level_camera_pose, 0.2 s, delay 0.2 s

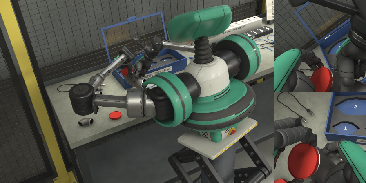R -119 861 1427, -45 66 -59, -34 48 80, 50, tips 15 19 124, 24 82 126, 3 86 126, -10 43 55, -22 42 51. L -141 809 1433, 0 97 24, 36 22 -90, 52, tips 11 -14 124, 23 -80 125, 6 -81 125, -10 -43 56, -22 -42 51. Base. Camera 977, -6 55 84, 99 11 0
R470715607455566441466548580050t500500500i500500500m500500500r500500500l500500500 L465702608500597524536522410052t500500500i500500500m500500500r500500500l500500500 B500500500

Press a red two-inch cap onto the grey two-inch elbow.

R470712607453566441464546581035t504534489i498477496m502477494 L464697606500597523536521409001t506466492i498517497m500518495r500501500
